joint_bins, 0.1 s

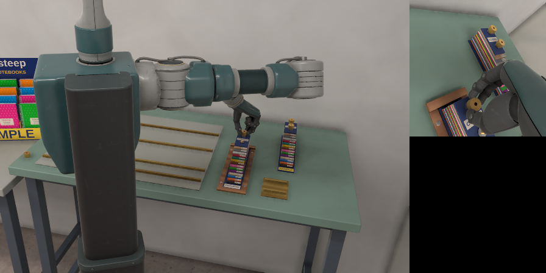R joints 81 93 -104 119 -136 84 -64, 373 -486 82, 1 0 -100, 18 -98 0, 13, tips 15 32 124, 24 60 125, 6 60 125, -9 41 58, -21 40 52. Torso joints 739. Base. Camera -854 7 768, 84 -24 -48, -25 -97 4

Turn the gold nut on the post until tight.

130 116 128 114 148 145 160 0 128 128 128 128 128 128 128 128 128 128 129 127 128 128 128 129 128 128 128
